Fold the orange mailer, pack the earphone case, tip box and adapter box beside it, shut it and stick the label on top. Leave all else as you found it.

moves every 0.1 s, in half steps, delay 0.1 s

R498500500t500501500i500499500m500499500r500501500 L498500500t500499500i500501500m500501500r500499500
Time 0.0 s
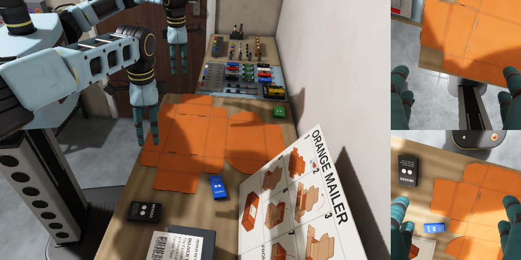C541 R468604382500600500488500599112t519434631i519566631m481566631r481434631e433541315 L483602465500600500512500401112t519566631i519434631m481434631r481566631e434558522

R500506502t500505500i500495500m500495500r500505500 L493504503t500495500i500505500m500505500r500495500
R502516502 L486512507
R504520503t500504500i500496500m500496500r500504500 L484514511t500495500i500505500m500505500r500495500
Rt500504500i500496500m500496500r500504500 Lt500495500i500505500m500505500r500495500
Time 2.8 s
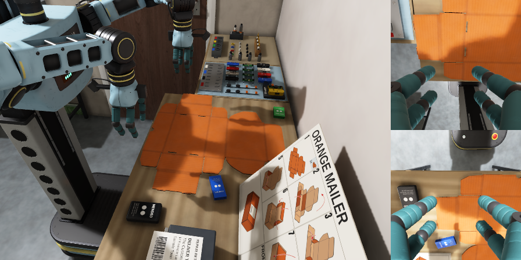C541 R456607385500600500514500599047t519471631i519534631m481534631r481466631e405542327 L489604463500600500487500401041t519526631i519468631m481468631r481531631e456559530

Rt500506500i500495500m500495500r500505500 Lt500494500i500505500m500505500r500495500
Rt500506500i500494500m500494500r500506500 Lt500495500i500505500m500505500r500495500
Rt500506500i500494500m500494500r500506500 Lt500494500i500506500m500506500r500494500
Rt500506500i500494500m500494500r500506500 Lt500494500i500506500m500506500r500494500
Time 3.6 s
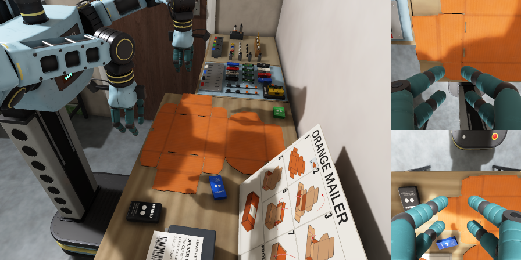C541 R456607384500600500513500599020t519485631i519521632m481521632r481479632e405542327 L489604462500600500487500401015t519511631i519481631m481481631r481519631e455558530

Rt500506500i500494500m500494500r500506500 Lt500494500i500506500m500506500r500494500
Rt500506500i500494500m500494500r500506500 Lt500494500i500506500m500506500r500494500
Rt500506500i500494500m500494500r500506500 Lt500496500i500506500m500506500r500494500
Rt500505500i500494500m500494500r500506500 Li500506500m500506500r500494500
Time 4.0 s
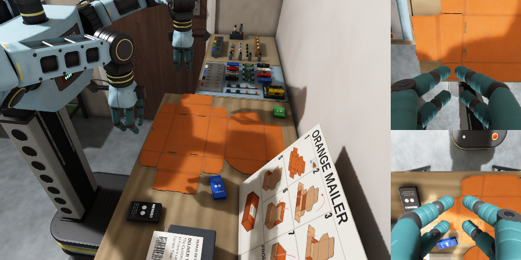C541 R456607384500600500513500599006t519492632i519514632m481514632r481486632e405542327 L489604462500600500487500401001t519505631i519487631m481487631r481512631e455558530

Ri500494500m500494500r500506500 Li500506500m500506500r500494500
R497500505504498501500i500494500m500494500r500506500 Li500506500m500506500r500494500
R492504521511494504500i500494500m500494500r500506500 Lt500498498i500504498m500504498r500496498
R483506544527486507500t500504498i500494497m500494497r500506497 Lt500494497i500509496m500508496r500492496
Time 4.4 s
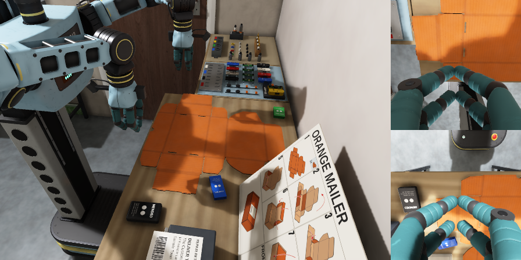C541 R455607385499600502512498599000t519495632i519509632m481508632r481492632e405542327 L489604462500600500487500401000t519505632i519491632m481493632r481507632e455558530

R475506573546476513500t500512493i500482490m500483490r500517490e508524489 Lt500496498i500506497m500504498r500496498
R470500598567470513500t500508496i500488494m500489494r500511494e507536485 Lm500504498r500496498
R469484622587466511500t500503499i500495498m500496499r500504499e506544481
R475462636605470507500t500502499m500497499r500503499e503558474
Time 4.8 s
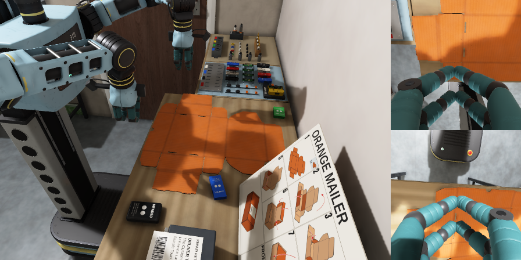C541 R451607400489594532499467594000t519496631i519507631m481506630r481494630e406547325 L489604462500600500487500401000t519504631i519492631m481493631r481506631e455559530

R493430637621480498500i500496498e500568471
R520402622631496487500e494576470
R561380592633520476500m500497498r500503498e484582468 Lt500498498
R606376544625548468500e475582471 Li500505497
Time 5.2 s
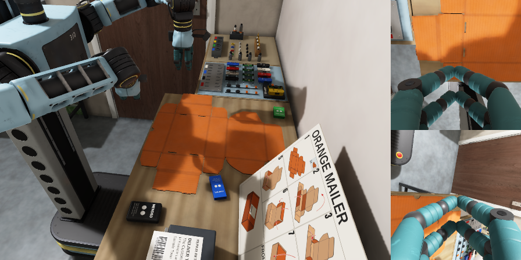C541 R452593422488552584490415551000t519495631i519508631m481506631r481494631e406558321 L489604462500600500487500401000t519504631i519492631m481493631r481506631e455558530

R648394485609578467500t500502499e463584470 Lt500498499i500505498
R679434422581604471500e453580472 Li500504498
R689490369548620483500e451572478
R676546335511624496500e450558484
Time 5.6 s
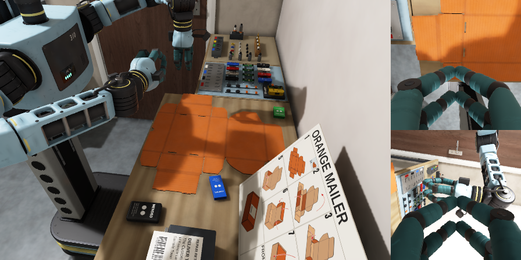C541 R480578415539502592487401507000t519495631i519508631m481507630r481493630e400570316 L489604462500600500487500401000t519505631i519492631m481493631r481506631e455559531

R640590328478612510500i500496498e460540488
R595620342450590525500e471520492
R545634368433560540500e476520495 Lr500497498e500502500
R494640399428530553500e480516498 Lm500503498
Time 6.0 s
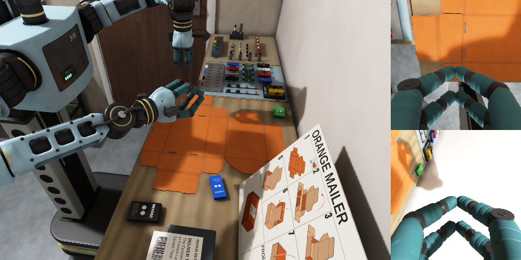C541 R501595388580521556505404529000t519495631i519508631m481507630r481493630e394575315 L489603462500600500487500401000t519505631i519492631m481493631r481506631e455559530

R446642432430500564500e484516499 Li500504498
R411628464438474565500e488510498
R388606488451454564500e494508501
R374580507466440558500t500502499
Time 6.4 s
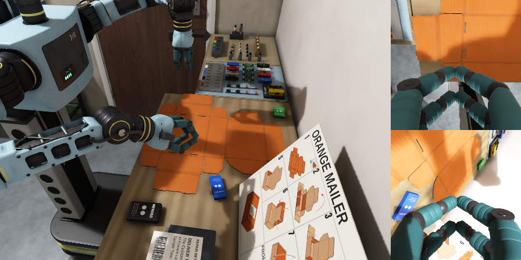C541 R490618379562564544531428562000t519495631i519508631m481507630r481493630e391577314 L489604462500600500487500401000t519505631i519492631m481493630r481506630e455559530

R372552517480432551500 Lt500498499
R379530523492432541500
R393512524500438533500
R412500521503448525500
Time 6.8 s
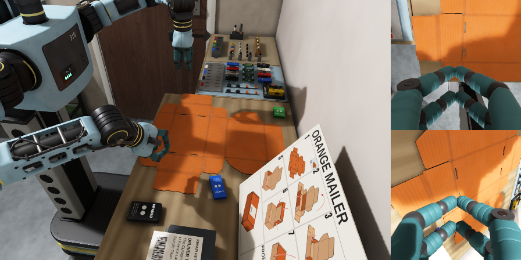C541 R470625382526580554521440577000t519495631i519508631m481507630r481493630e389578314 L489604462500600500487500401000t519505631i519492631m481493630r481506630e455559530

R435494518505460517500
R457494512504472511500 Li500503498
hold
Ri500497498
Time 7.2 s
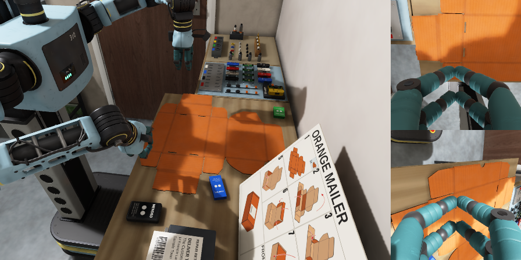C541 R461625384509580559511440579000t519495631i519508631m481507630r481493630e389578314 L489604462500600500487500401000t519505631i519492630m481493630r481506630e455559530

hold
Rt500501499
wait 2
Rt500502499 L496500501i500504499
L491502496495502505500
L480504486485504511500e499504504
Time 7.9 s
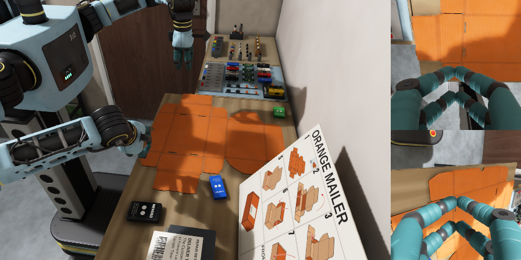C541 R460625384508580559511440579000t519495630i519508630m481507630r481493630e389578314 L488604462500600500487500401000t519505631i519491630m481493630r481506630e455559531

L465506473476506520500r500497499e496506511
L449506457464508527500e493504515
L436500444452508535500e492510519
L426486432441506541500e489514524
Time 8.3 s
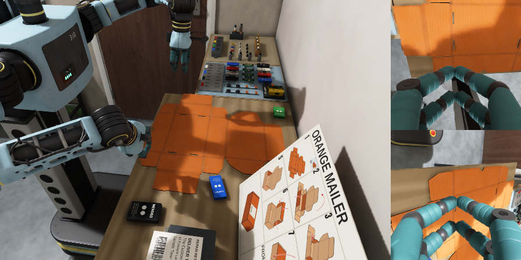C541 R460625384508580559511440579000t519495630i519508630m481507630r481493630e389577314 L483605457488598486484484403000t519505631i519492631m481493630r481506630e454559533

Ri500496499 L420468423429502549500e485520532
L421444415418494555500e483522535
L434418413409484559500e478522540
L457392418404470562500e475524542
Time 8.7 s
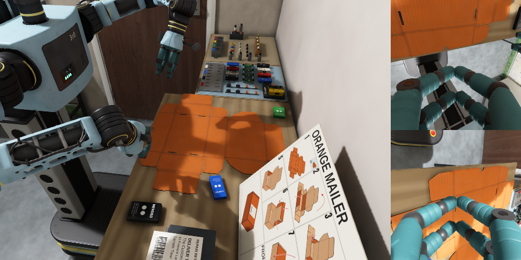C541 R460624384508580559511440579000t519495630i519508630m481507630r481493630e389577314 L469599443464579450493445417000t519505631i519492631m481493630r481506630e452562538

L491372431401454566500e471528545
L535362450404438571500e469528545
L580368475412422574500e464528546
L623392506425410581500e463526544
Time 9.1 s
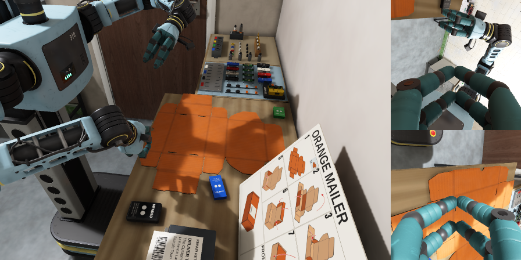C541 R460625384508580559511440579000t519495630i519508631m481507630r481493630e389578314 L468577430463526411536415461000t519505631i519492631m481493630r481506630e447566545

L656434537442400586500e458532547
L673484565458396596500e456530544
L671538585476398611500e457530540
L651582593483406637500e463534531
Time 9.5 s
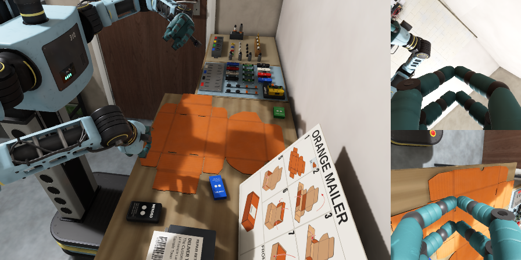C541 R460624384508580559511440579000t519495630i519508631m481507630r481493630e389577314 L495565435514488402579441519000t519505631i519492631m481493630r481506630e440570552

L618616591486418660500e473538525
Re502500500 L571648592491428669500r500496499e474542519
L519672598502440662500e469534522
L468684610517452648500e460528525
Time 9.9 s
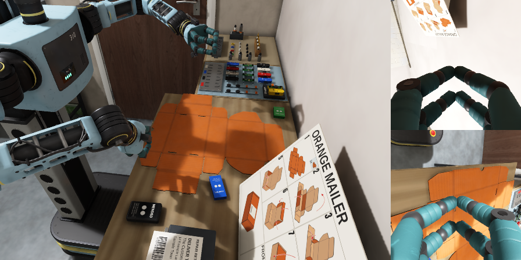C541 R461625384508580559511440579000t519495630i519508631m481507630r481493630e389578314 L515585451558516420578518560000t519505631i519492631m481493630r481506630e435576556

L417676608526470634500m500504499
L380652598529486620500
L361618582526498607500t500499499m500504499
L356582565520508594500
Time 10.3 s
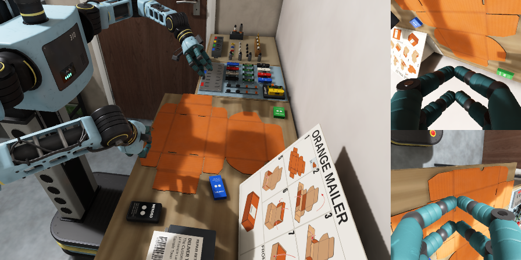C541 R460624384508580559511440579000t519495630i519508631m481507630r481493630e389577314 L502615468540565435536554576000t519505631i519492631m481493630r481506631e427578561

L365552553515512580500
L384530540509514565500t500498499
L408514531506514550500
L437506520503510535500
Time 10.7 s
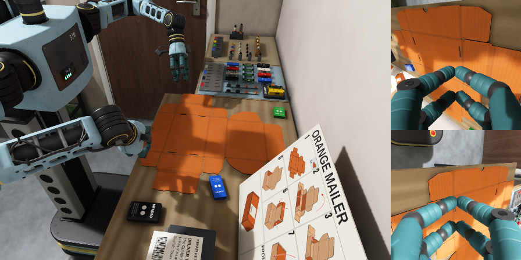C541 R460624384508580559511440579000t519495630i519508631m481507630r481493630e389578314 L480624477504579439515560579000t519505630i519492631m481493631r481506631e422577563

L463502511
hold
L494500501502502502500
hold
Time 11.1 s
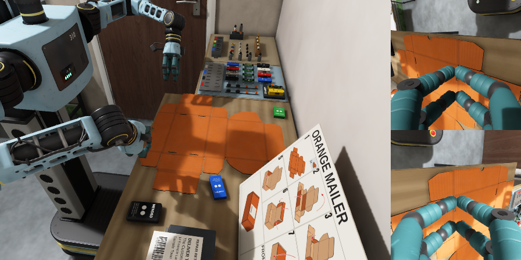C541 R461624384508580559511440579000t519495630i519508631m481507630r481493630e389578314 L474625479492580440511560579000t519505630i519492631m481493631r481506631e421577563

Ri500497499 Lr500497498
hold
R498508500 L498506500
R498540502 L498538500
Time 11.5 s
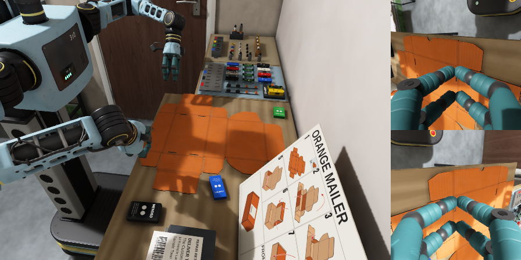C541 R461625384508580559511440579000t519495630i519508631m481507630r481493630e389578314 L474625479492580441511560579000t519505630i519492631m481493631r481506630e421577563

R498574502 L500574502
R498600502 L500600502
R498606502 L500606502500500500500
R497598504 L496596497
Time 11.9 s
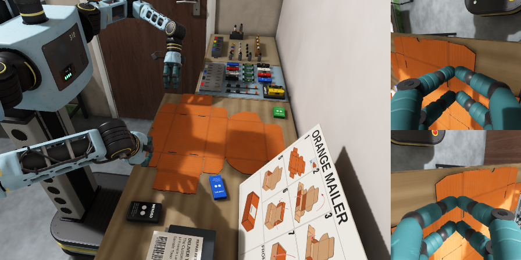C541 R461639384508580560511440579000t519495630i519508631m481507630r481493630e391581314 L474639479491580440511560579000t519505630i519492631m481493631r481506630e423580562

R499580506 L497580495500500500500
R498556508 L495556493
R498534508 L498534491
R500516510 L496516489
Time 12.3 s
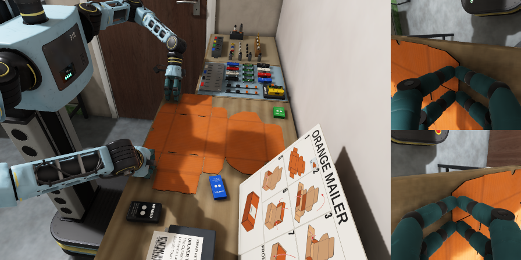C541 R461650386508580560511440579000t519495630i519508631m481507630r481493630e393584315 L474650478491580440511560579000t519505630i519492631m481493631r481506630e425583561

R500506512 L496506489
R501500515 L496502487
R500500512 L496498489
R500498510t500504499 Lt500495499
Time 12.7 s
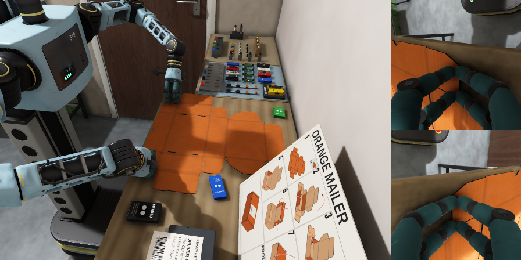C541 R461651387508580559511440579000t519494630i519508631m481507630r481493630e394584315 L473651476491580441511560579000t519506630i519492631m481493631r481507630e426584560

R500496510t500507498i500493497m500493497r500507497 L498496491t500492498i500507497m500507497r500493497
R500488508t500508498i500493497 L498488491
R498482508i500493497 L497482493t500491497i500507497
R498482508 Lr500492497
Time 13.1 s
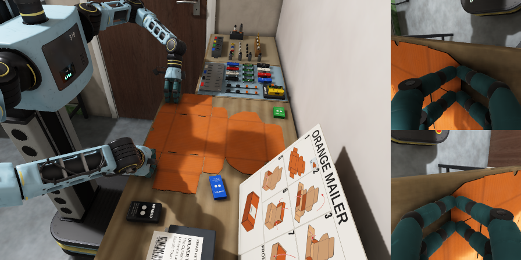C541 R461649387508581559511441580000t519493632i519506630m481506630r481493630e394584315 L474649476491580441511560580000t519507632i519494630m481494630r481507630e426584561

Rt500510496r500508497
Rm500493497 L497494493t500490496
Ri500494497 L497496493i500507497m500507497
Ri500493497
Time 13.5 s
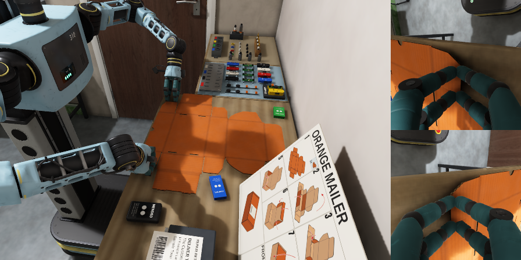C541 R461648387508580559511441580000t519493632i519506630m481506630r481494630e394584315 L473648476491580441511560580000t519507632i519494630m481494630r481506630e426583561

hold
hold
R498492508 L498490491
R500478510 L496476489
R496462520 L491462484
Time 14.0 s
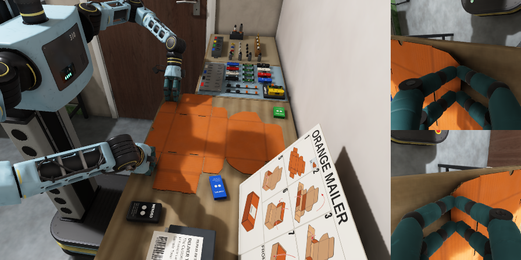C541 R461647387508580559511441580000t519493632i519505630m481506630r481494630e394583315 L473647476491580441511560580000t519507632i519494630m481494630r481506630e426583561

R490454529 L482454476
R485450544500502500500 L475452462502500500500t500490497
R484454560494502501500t500508497i500493497r500508497 L468452447506500499500t500492497r500492497
R486462581489502502500t500508497i500491496m500491496r500509496 L464462425511500498500t500492496i500509496m500509496r500491496
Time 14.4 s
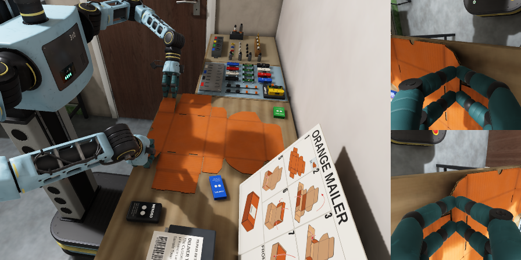C541 R460640391508581558511441580000t518495631i519506630m481506630r481494630e395582315 L471639473491581442511559580000t518505631i519493630m481494630r481506630e426581561

R488476600485500503500t500508497i500489496m500490496r500510496 L462476407515500497500t500492496i500511495m500510495r500489495
R489498608483500503500t501507497i500487494m500489495r500512495 L459498400517500497500t501493497i500513494m500511495r500488495
R487522607483500503500t501506499i500487495m500490496r500510496 L458520402517500497500t501494499i500513495m500509496r500490496
R486540593482500500500t501503500i500488496m500493497r500507497 L460540414517500497500t501497500i500511496m500507497r500493497
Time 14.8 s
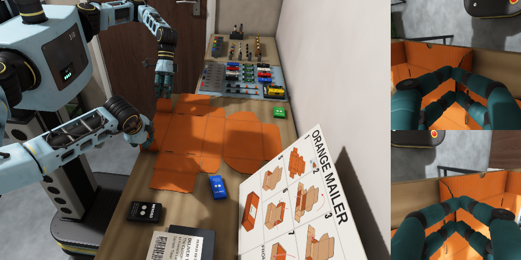C541 R458635406507586551512449585000t518500629i519510632m481506630r481494631e409584320 L466635459492586449512551585000t518500629i519490631m481494630r481505630e438584554

R484550580484500501500 L464548427517498497500t500497499e568518436
R486550560485500501500 L470550445513498496500t500494498
R490546541t500504497i500489495m500493497 L479544463509500498500t500495497i500512495m500508496r500493496
R495532524t500505497i500488494m500492496r500508496 L488532479t500494497i500513495m500510496r500491496
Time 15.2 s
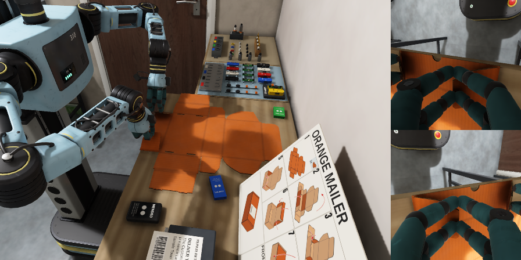C541 R456643419506590543512457589000t518497631i519509632m481506630r481495630e420588327 L461643447494590457512543589000t518503631i519491631m481494630r481505630e447587544

Rt500507496i500486493m500489495r500511495 L494518491t500493496i500514494m500511495r500489495
R497486495t500508496i500485493m500487494r500512494 L499486504i500515493m500512494r500488494
R494450478t500505497i500489495m500492496r500508496 L502450521t500495497i500511495m500508496r500492496
R491422453t500502499i500495497m500497498r500503498e462458466 L505420546t500499499i500505498m500503499r500497499
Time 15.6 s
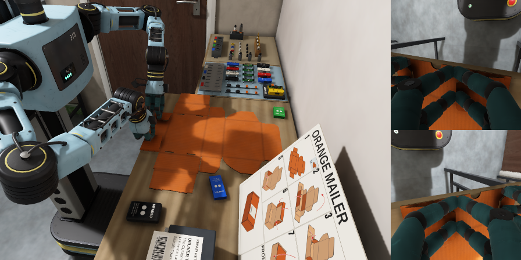C541 R456645420506591542513458590000t518497630i519508631m481506630r481494630e420588327 L460645446494591458513542590000t518503631i519492631m481494630r481505630e447587544

R488410428t500501499e438452453 L508410573
R506428409502500498500r500503498e426460453 L530428586496500501500r500497499
R538460400508500500500i500495498m500497499e434476464 L564460586491500502500m500503498r500497498
R576490403513500498500r500503499 L600490573489500502500t500498499
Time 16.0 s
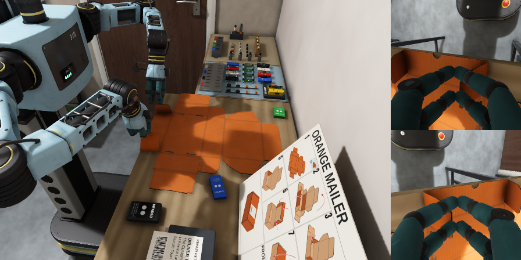C541 R456632408507590543512457589000t518496630i519508631m481506630r481494630e409581320 L463632457494590457513543589000t518504631i519492631m481493631r481506631e438581553

R604510411515500499500 L626510556487500502500
R618518422515500499500 L637518542485500501500i500504498
R622520429515500497500 L638522534485500501500
R622522433515500497500 L637524531485500501500
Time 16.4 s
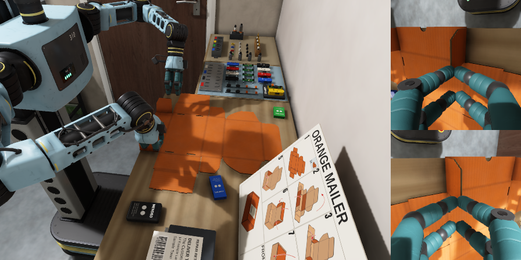C541 R473633394506586550512449585000t518496630i519508631m481507631r481493630e409583320 L483633466492586450512550586000t518504631i519492631m481493630r481506630e439583552

R623526435513502495500 L635526529485498501500e551522449
R619536436513502496500t500501499i500496498 L631536528486498499500e555520442
R612550441511502496500 L623550527486498499500
R583548453509502498500 L594548521i500504498
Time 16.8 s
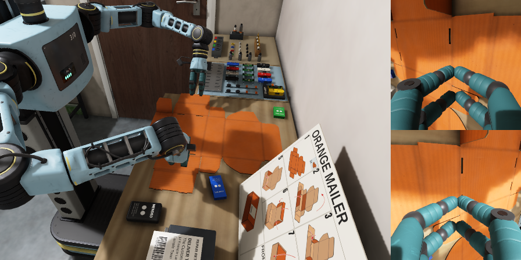C541 R493638383507582557512442581000t518495630i519508631m481507631r481493630e419588326 L505638471491582443511558581000t518504631i519491631m481493630r481506630e448586543

R546532473 L553532513t500499499
hold
L502502502
R498498502498500498500
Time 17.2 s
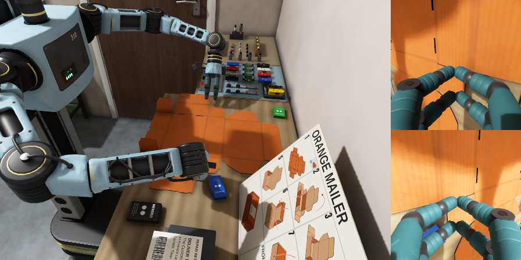C541 R502643379508580560512439579000t518495630i519508631m481507631r481493630e422590329 L515643473491580440511560579000t518505630i519492631m481493630r481506630e451589539

hold
hold
hold
L496498499
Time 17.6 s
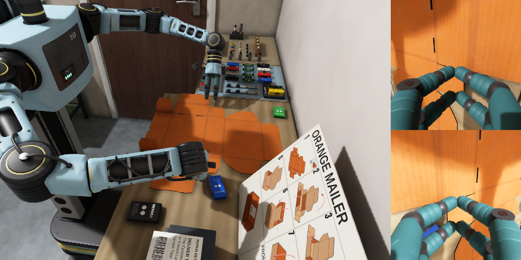C541 R502643379508580560511440579000t518495630i519508631m481507631r481493630e422590329 L515643473491580441511560579000t518505630i519492631m481493630r481506630e451589539

hold
Rm500496498 L496498497
L498498498
hold
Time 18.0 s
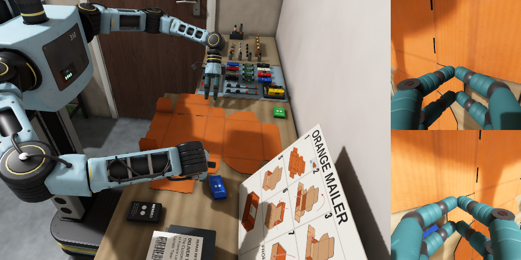C541 R502643379508580560511440579000t518495630i519508631m481506630r481493630e422590329 L515643473491580441511560579000t518505630i519492631m481493630r481506630e451589539

hold
hold
R492516490498500512500 L495514513504500511500
R485532483496500522500 L493530523510500520500
R483540482496500522500e521504518 L491540525
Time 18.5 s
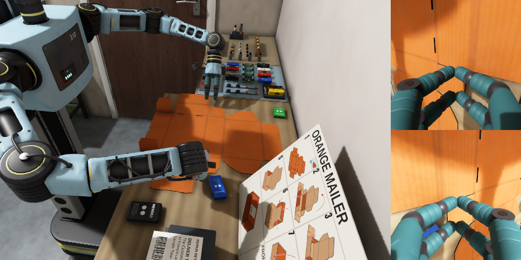C541 R501644378506580559513441579000t518495630i519508631m481506630r481493631e423590331 L515644474489580441510560580000t518505630i519492631m481493630r481506630e452589537

R484536487 L488536518508500512500
R480522496 L482522511
R473510501 L472510509
R464502505 L464502507500500500500
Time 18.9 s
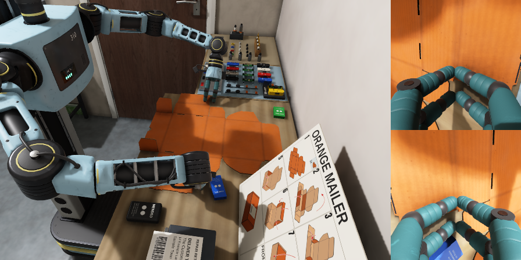C541 R498650376500581558517443580000t518495630i519508631m481506630r481493630e423591331 L513650477483582445505557582000t518505630i519492631m481493630r481506630e452590537

R458500506m500497499 L458500506
R456500505 L458498506
R458500506 L458498506
R471498504 L469498504
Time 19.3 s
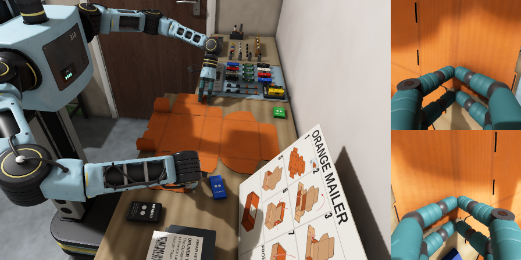C541 R492650377500582558517443580000t518495630i519508631m481507631r481494630e418590326 L507650478484582445505557582000t518505630i519492631m481493630r481506630e447590543

L484496501
R504488503501500496500 L503488495499500496500
R522478504500500492500 L521478488498500491500
R551472508503500484500 L547472477493500484500
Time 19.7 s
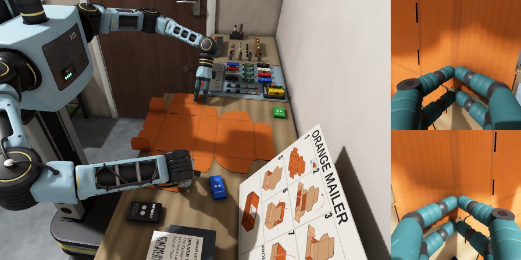C541 R490649377501582558517443580000t518495630i519508631m481507631r481494630e417590326 L504649478484582444506557582000t518505630i519492631m481493630r481506630e447590544

R571474510504500482500 L567474471489500484500
R562482508505500485500 L558484475
R538492505 L534492484495500493500e519498475
R512496502
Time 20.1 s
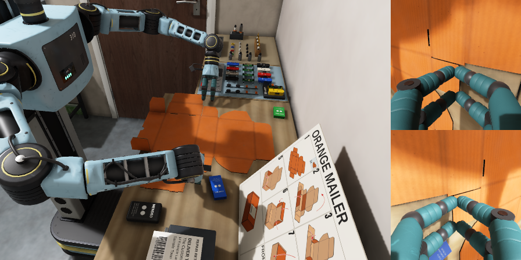C541 R501646379507580560512440579000t518495630i519508631m481507631r481494630e422591330 L514646474490580441510560579000t518505630i519492631m481493630r481506630e451590539

hold
hold
hold
R499514504e507500505 L498516498
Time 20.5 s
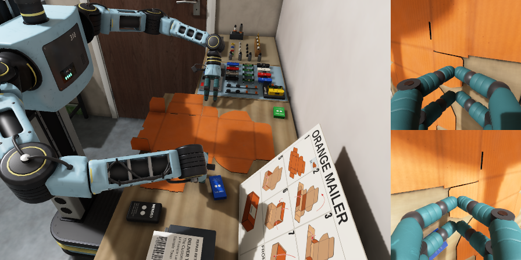C541 R501645379509580560511440579000t518495630i519508631m481507631r481494630e422591330 L515645473491580440511560579000t518505630i519492631m481493630r481506630e451590539

R500528508 L497528495
R500532508 L495532493
R498526508 L495524493
R498514510 L496514491
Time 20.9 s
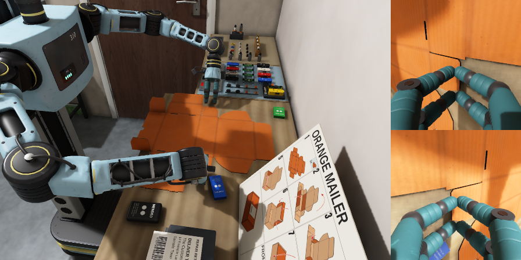C541 R502649380508580560511440579000t518495630i519508631m481507631r481494630e423592331 L515649472491580440511560579000t518505630i519492631m481493630r481506630e451591538

R500506512 L496506489
R499500514 L496502487
R500500512 L496500487
R500498512t500506498i500493497m500493497r500506497 L496498489t500495499
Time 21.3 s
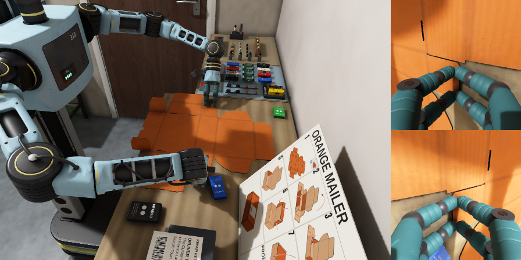C541 R502651381509580560511440579000t518495630i519508631m481507631r481494630e423592331 L514651471491580441511560579000t518505630i519492631m481493630r481506630e451592537

R500496510t500507498i500492497r500507497 L496496489t500492498i500507497m500507497r500493497
R500488510t500508498m500493497 L496488491i500507497
R498482510 L496482491i500507497
R498482508t500509497m500493497 L496482491
